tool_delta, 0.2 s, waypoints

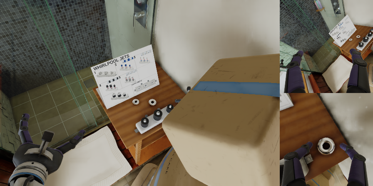R 321 996 631, -2 84 55, 100 0 4, 77, tips 0 -47 146, 0 46 147. L -217 453 198, -12 49 87, 90 42 -12, 126, tips 0 75 146, 0 -74 147. Base. Camera 1036, 2 82 57, 100 -3 0

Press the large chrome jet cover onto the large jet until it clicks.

R500500500500500499501i500500500 L500500500500500500500 B500500500
